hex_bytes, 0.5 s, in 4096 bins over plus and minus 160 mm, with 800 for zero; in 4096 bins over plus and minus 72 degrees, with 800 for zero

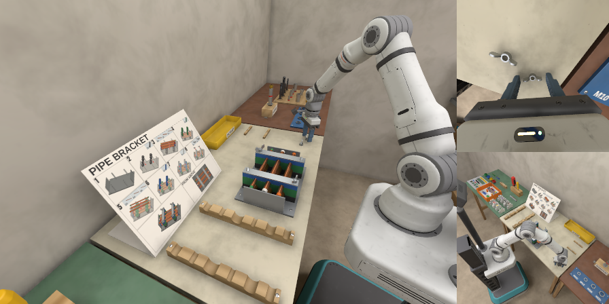R 393 540 959, 0 100 1, -10 -1 100, 54. Base. Camera 558, -2 54 84, 100 4 0

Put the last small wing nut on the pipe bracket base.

803802809800800800FF7800800800
